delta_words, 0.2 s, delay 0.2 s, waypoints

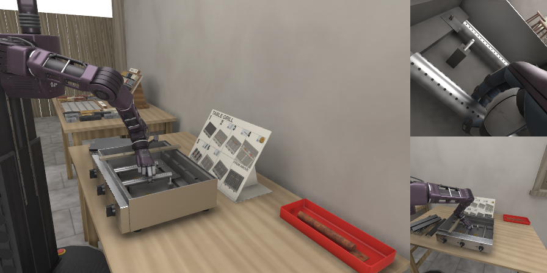R -203 496 992, -1 100 -2, 49 -2 -87, 19, tips 12 23 104, 19 55 105, 5 55 105, -8 35 47, -18 34 43. Base. Camera 537, 1 31 95, 100 -3 0

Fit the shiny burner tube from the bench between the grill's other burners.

R down 11 tipaway 0 close 15t502522492i499488496m500488495r500500500l500500500 B500501500
